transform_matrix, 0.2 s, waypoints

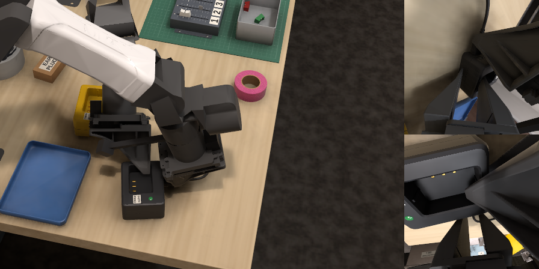R 403 -202 20, 23 20 -95, -33 94 12, 19. L 349 -198 31, 18 -70 -69, 24 -65 72, 29. Camera 516 -834 923, -8 63 -77, 98 19 6
right matrix: -0.916 -0.328 0.230 0.403 -0.286 0.938 0.198 -0.202 -0.280 0.115 -0.953 0.020; gripper: 0.019
left matrix: 0.954 0.242 0.176 0.349 0.295 -0.653 -0.697 -0.198 -0.054 0.717 -0.695 0.031; gripper: 0.029

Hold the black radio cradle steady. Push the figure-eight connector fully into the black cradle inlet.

right gripper: 0.009
